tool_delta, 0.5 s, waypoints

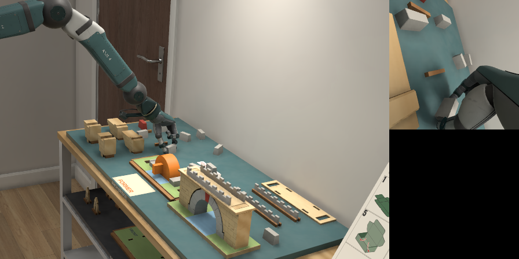R -31 694 1700, 32 92 -23, 58 -1 81, 25, tips 15 16 125, 15 66 126, 6 44 69. Base. Camera 732, 2 35 94, 100 -7 0

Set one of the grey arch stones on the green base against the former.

R500499494488476484485t500507499i500494499m500500500 B500500500
